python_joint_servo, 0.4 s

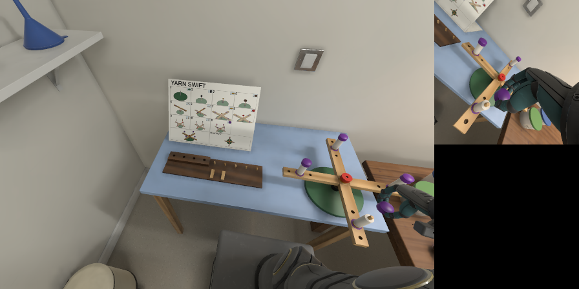R joints 35 -17 -30 126 31 56 -81, 258 -237 226, 1 1 -100, 100 1 1, 24, tips 13 21 105, 18 57 106, 3 58 105. Torso joints 515. Base. Camera 15 171 683, 64 11 -76, 17 -99 0
arm.servo_j([0.613, -0.300, -0.529, 2.208, 0.540, 0.985, -1.406])
arm.gripper.move(0.024)
arm.move_thumb(0.013, 0.021, 0.105)
arm.move_index(0.018, 0.057, 0.106)
arm.move_middle(0.003, 0.058, 0.105)
torso.move(0.515)
base.move(0.000, 0.000, 0.000)

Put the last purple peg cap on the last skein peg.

arm.servo_j([0.615, -0.287, -0.550, 2.223, 0.545, 0.973, -1.441])
arm.gripper.move(0.009)
arm.move_thumb(0.014, 0.032, 0.102)
arm.move_index(0.018, 0.049, 0.104)
arm.move_middle(0.003, 0.056, 0.104)
